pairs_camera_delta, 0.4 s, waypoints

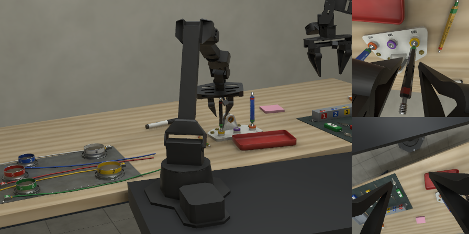R 457 -136 1745, 6 96 26, -96 13 -25, 66. L 150 -16 1960, 8 74 67, -100 7 5, 30. Camera 638, -4 -96 -28

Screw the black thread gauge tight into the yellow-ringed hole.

R: position x=+0 y=+0 z=+0 rotation rx=+0.0 ry=+0.0 rz=-0.1 | L: position x=+0 y=+3 z=+1 rotation rx=-2.2 ry=-33.9 rz=-9.8 grip=-23
